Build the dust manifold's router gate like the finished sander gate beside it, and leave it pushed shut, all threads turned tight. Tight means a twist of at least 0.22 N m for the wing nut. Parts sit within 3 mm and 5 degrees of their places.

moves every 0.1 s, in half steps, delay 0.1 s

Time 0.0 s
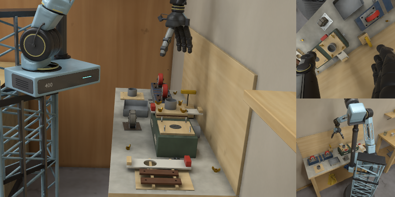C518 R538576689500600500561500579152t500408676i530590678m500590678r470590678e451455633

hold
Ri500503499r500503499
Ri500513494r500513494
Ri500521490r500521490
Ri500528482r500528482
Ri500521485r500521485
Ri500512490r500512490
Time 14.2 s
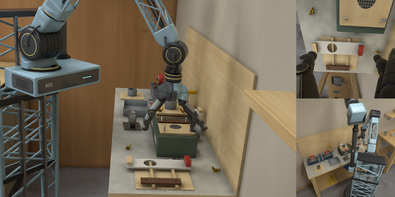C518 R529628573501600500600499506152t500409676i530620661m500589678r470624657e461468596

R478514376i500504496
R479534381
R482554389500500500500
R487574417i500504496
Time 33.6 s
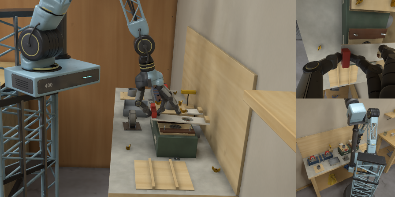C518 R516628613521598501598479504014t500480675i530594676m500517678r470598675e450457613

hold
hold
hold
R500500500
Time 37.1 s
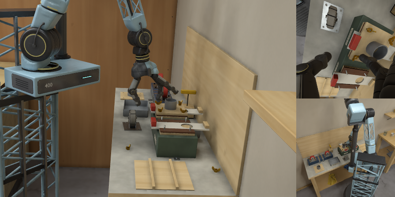C518 R510626653519598504590481540075t500450676i530625657m500548678r470624657e448454632

R479500636497466505500
R480500633498466504500
R482500626498466504500
R480500628498466504500
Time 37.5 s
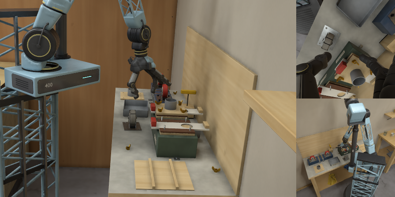C518 R506626681515599505578485560075t500450676i530625657m500548678r470625657e450455644

R480500630497466503500
R480500630497466503500
R480498630498466504500
R480500628497468505500
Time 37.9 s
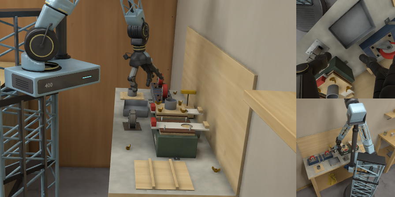C518 R502625709511599505561489579075t500450676i530625657m500548678r470625657e454459655

R480500628497468505500
R480500630498468504500
R481500629498466504500
R480500628497466503500
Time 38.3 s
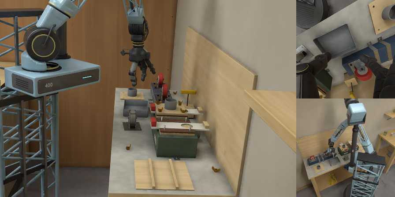C518 R498626736506600504541494591075t500450676i530625657m500548678r470625657e461465666

R480500628497468503500e535546557
R479500629497468503500
R480502628498468504500
R480514628498468504500
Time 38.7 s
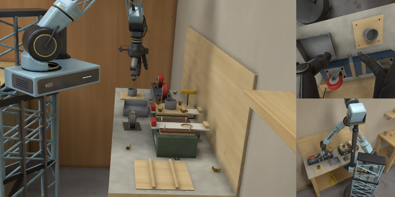C518 R494626763503600502518498598075t500450676i530625657m500548678r470625657e469475679

R481532622498468501500
R484558601498474501500
R489578573500482503500
R494580539501490502500
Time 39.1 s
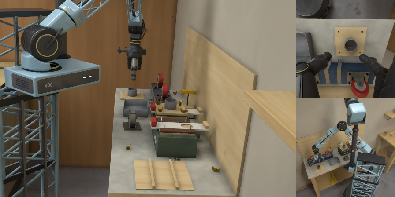C518 R490634787500600499497501600075t500450676i530625657m500548678r470625657e475491696

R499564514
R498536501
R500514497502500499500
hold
